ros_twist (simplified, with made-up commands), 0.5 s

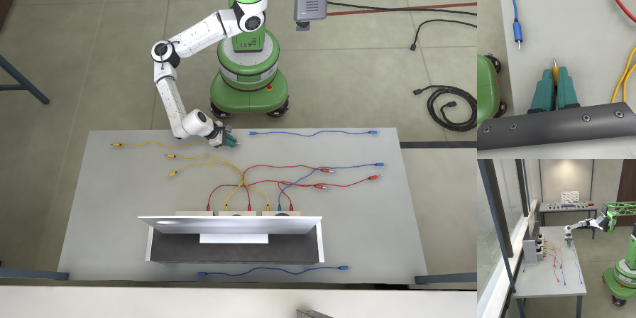R 761 -82 19, 1 58 -82, 100 -2 0, 10. Base. Camera 1330 -15 1181, -39 -3 -92, 1 100 -4

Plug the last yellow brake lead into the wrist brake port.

twist: {linear: {x: 0.100, y: -0.077, z: 0.131}, angular: {x: 0.00, y: 0.00, z: -0.70}}
gripper: {position: 0.000}
cmd_vel: {linear: {x: 0.000, y: 0.000}, angular: {z: 0.000}}
